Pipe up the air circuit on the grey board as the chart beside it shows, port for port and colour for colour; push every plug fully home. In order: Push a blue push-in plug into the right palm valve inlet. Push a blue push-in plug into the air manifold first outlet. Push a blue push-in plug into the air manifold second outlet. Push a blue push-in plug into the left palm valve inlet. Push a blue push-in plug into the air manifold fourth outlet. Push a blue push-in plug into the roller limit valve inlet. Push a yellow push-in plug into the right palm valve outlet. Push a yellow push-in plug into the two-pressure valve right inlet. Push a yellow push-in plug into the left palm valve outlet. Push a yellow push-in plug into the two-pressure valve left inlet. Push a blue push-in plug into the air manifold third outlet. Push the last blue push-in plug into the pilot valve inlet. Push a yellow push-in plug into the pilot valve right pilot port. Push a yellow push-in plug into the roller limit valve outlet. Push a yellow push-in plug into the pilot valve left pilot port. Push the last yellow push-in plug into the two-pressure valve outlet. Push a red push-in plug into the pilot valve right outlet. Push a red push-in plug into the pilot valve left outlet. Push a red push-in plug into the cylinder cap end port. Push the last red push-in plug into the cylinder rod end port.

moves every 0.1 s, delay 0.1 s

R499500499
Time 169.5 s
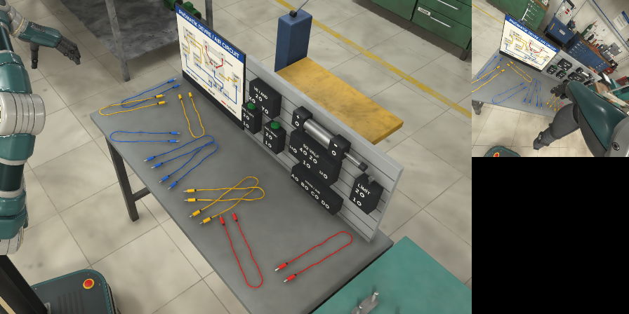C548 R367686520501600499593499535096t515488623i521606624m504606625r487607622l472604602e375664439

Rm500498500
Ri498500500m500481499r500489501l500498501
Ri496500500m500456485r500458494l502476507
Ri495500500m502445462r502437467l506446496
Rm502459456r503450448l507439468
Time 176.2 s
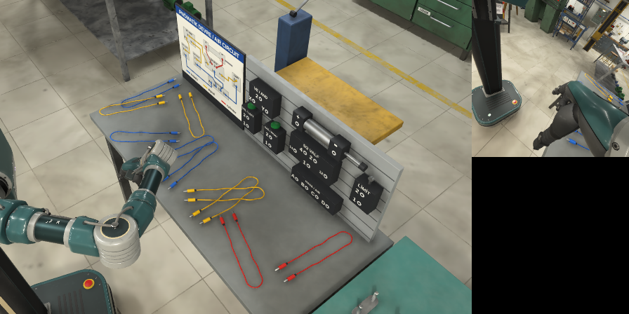C548 R416774471484597484424498565072t515488623i515606624m506544575r490541566l479539560e431715387

R488511491492512508500
R490509493493510507500
R493506495494507505500
R495503498496504503500
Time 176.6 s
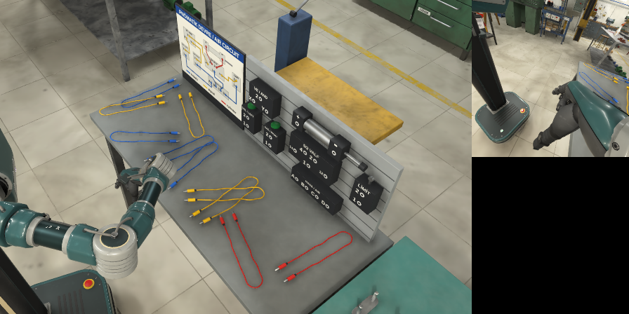C548 R411779466467591475439499579072t515488623i515606624m506544575r490541566l479539560e430718383

R497501499
hold
R498500500500500500500
hold
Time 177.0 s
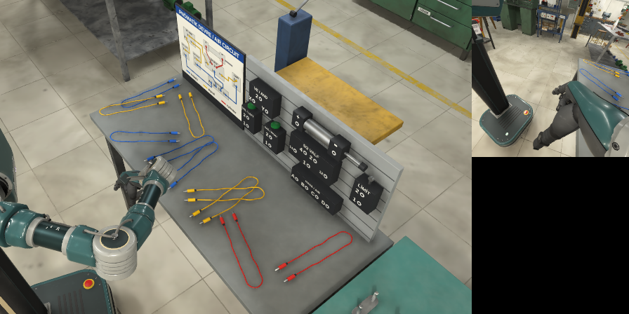C548 R410779465465590474441500581072t515488623i515606624m506544575r490541566l479539560e430719383

R499500501
B502500501
B508499507
B517498516
B528496526
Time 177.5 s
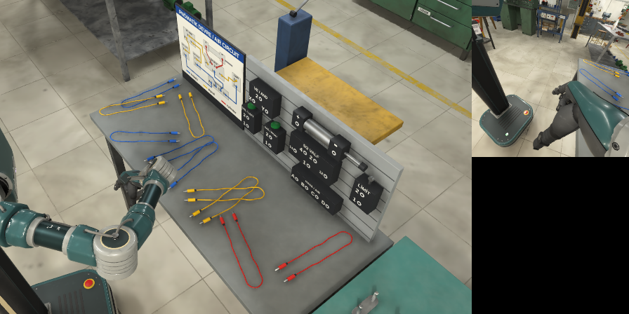C548 R410779466465590474441500580072t515488623i515606624m506544575r490541566l479539560e431719384

B538496534
B545495540
B549495544
B550495545
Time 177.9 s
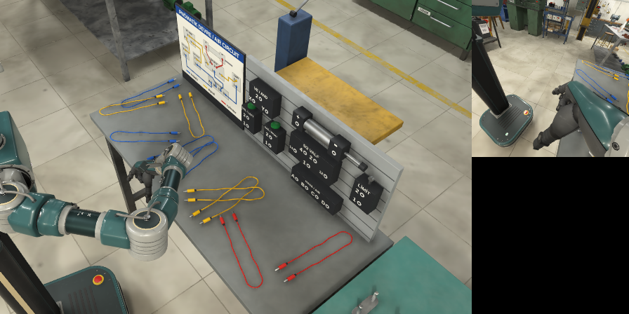C548 R422779478467590471433500575072t515488623i515606624m506544575r490541566l479539560e450719399

B549495544
B545496541
B540496537
B532497530
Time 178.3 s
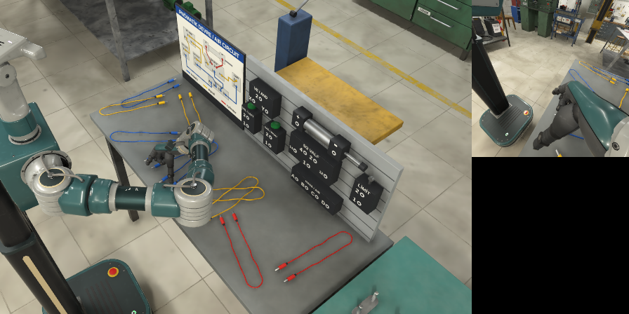C548 R436779497471590467424500565072t515488623i515606624m506544575r490541566l479539560e474719421

B523497521
B512498511
hold
hold
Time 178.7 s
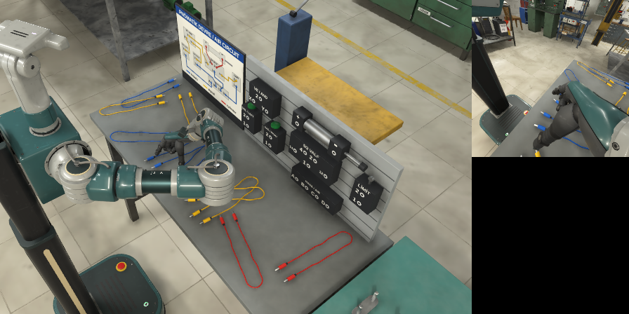C548 R442779508473590465420500560072t515488623i515606624m506544575r490541566l479539560e485718434

hold
hold
hold
hold
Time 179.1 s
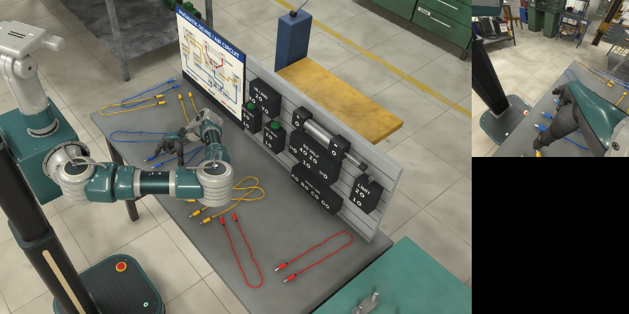C548 R441779507474590465420500560072t515488623i515606624m506544575r490541566l479539560e484719434

hold
hold
R499505500t500505501i500495501
R500512501t500511502i500490502
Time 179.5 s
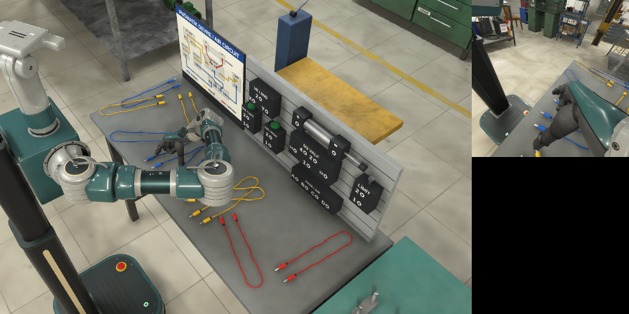C548 R442779508473590465420500560072t515488623i515605624m506544575r490541566l479539560e485719434

R501523502t500511501i500488501
R502533502t500511499i500487495
R502541502t500510494i500489491
R501544501500499499500t500511488i500489484
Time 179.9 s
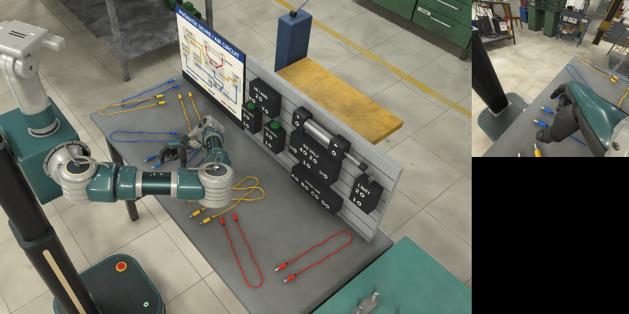C548 R443793508473590465420500560045t515504623i516586621m506544575r490541566l479539560e484726437

R500540500t501511484i501489487
R499532500t501510488i501489492
R499521500t501512493i501490498
R499512500t501510497i501494499
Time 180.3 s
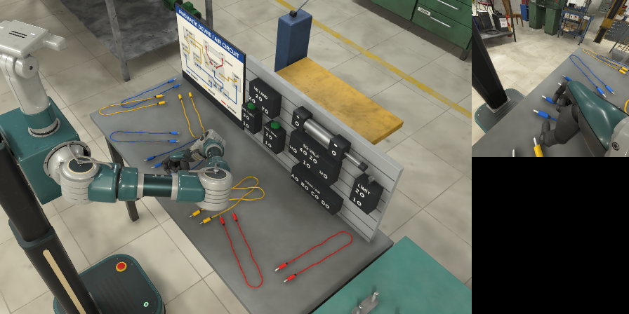C548 R443806509474590464420500559027t517517608i516573608m506544575r490541566l479539560e483732440

R499505500t501510499i501495500
Rt500503500i500498499
Rt499504498i501491496m500500498r500500498l500500498
Rt499497500i500497500m500500499r500500499l500500499
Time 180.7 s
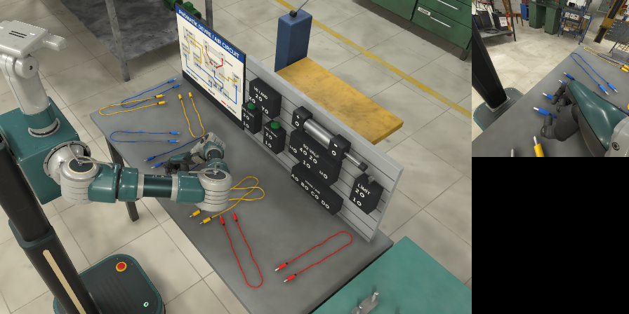C548 R443808509474590465420500559014t517527607i517568607m506544574r490541566l479539560e482733440

Rt500501500m500500501
Rt501503499i500498500m500500501
R498499500t502513496i502489495m500500497r500500498l500500498
R497499500t500501500i500500501m500500501r500500501l500500501
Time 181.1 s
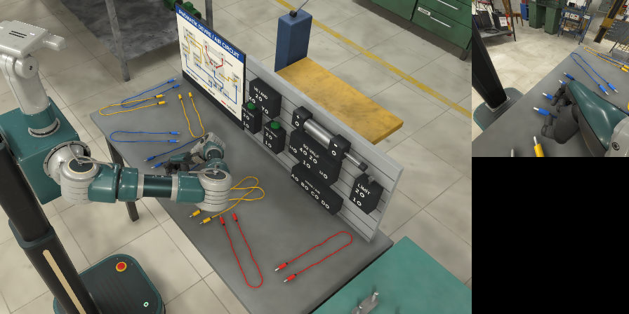C548 R443808509474590465420500559009t517529605i518563607m506543574r490540565l479539559e482733440

Rt500498502i499504502m500500501
hold
hold
Rt500499500
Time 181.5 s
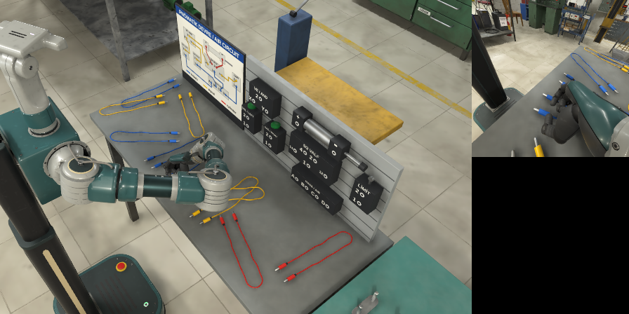C548 R443808509474590465420500559010t517529606i518565608m506543574r490540566l479539560e482733440

hold
R499501499500501500500
R499502498500502500500
R498503496500502500500
R498503495500502500500
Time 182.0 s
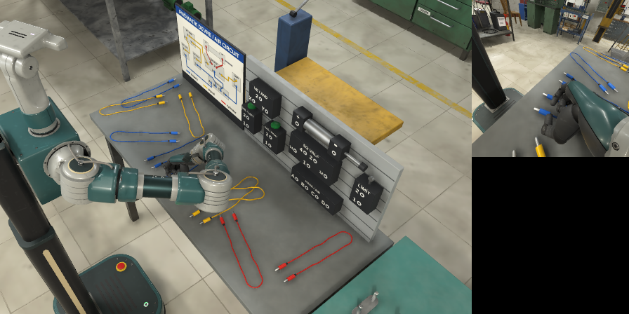C548 R443809508473590465421500561010t517529606i518565608m506543574r490540566l479539560e482734439

R499504495500502500500
R499504497500502500500
R499505498500502500500
R499505499
